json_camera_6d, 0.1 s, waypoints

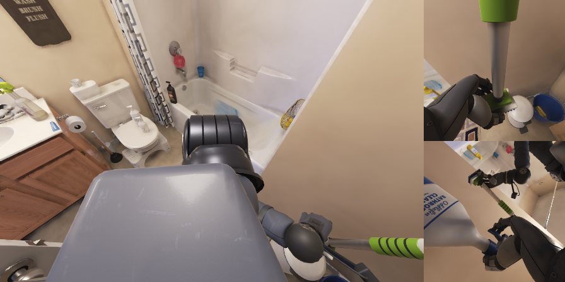R 411 424 156, 93 -30 23, -38 -73 57, 57, tips 16 11 124, 24 83 125, 8 83 125, -10 43 56, -22 42 51. L 353 323 460, 34 78 52, -66 59 -46, 48, tips 15 -15 124, 21 -78 125, 3 -77 125, -13 -77 121, -28 -89 109. Base. Head 86 52. Camera 1520, 0 -62 -79
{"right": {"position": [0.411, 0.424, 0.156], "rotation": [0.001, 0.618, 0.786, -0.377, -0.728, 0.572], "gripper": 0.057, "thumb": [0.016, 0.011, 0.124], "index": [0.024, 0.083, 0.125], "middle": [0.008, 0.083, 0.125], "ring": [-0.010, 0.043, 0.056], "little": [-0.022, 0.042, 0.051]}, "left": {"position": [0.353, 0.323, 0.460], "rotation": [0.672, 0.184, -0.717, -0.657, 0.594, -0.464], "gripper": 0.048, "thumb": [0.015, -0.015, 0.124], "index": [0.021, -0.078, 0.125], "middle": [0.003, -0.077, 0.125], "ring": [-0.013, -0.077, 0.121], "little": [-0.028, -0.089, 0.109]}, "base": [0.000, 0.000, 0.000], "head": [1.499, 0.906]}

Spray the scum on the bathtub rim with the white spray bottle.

{"right": {"position": [0.412, 0.423, 0.155], "rotation": [0.007, 0.614, 0.789, -0.378, -0.729, 0.571], "gripper": 0.042, "thumb": [0.011, 0.021, 0.123], "index": [0.023, 0.077, 0.125], "middle": [0.008, 0.082, 0.125], "ring": [-0.011, 0.042, 0.056], "little": [-0.021, 0.041, 0.052]}, "left": {"position": [0.353, 0.323, 0.459], "rotation": [0.672, 0.182, -0.718, -0.657, 0.594, -0.464], "gripper": 0.034, "thumb": [0.017, -0.051, 0.114], "index": [0.020, -0.057, 0.121], "middle": [0.005, -0.065, 0.122], "ring": [-0.012, -0.074, 0.122], "little": [-0.028, -0.089, 0.109]}, "base": [0.000, 0.000, 0.173], "head": [1.496, 0.906]}
